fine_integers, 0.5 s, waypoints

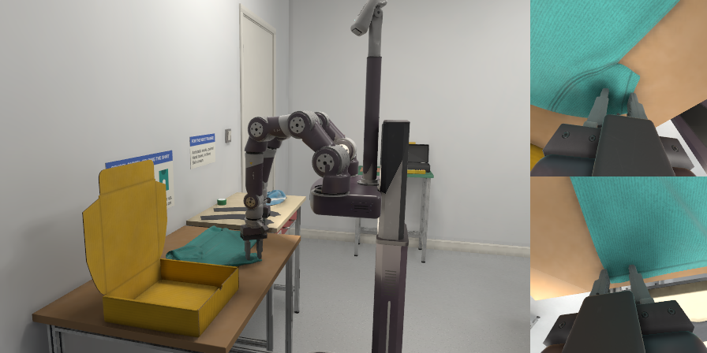R 440 -193 15, 0 0 -100, 100 0 0, 37. L 363 119 16, 1 0 -100, -81 -59 -1, 36. Base. Camera -119 1541 580, 29 -94 -16, -96 -29 0
43957,-19313,1501,22214,22211,89,3658,36322,11905,1560,-27960,14297,-207,3598,0,0,0

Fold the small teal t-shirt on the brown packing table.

44207,-19446,1101,22211,22210,95,2655,36513,11963,1360,-27966,14303,-115,2800,6,1,0
